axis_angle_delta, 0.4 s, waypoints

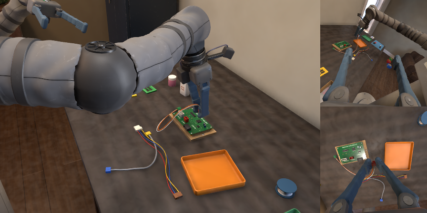R 671 -147 137, 21 1 -98, 5 -100 0, 11. L 355 198 309, 39 -90 -19, -84 -44 33, 124. Camera 336 -751 598, 28 79 -55, 94 -33 0

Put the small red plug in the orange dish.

right position: -1.3 -10.6 -2.2; rotation: 0.04 -0.94 -0.33 8.5; gripper: 0.0
left position: 0.0 0.0 0.0; rotation: 0.92 0.39 0.00 0.1
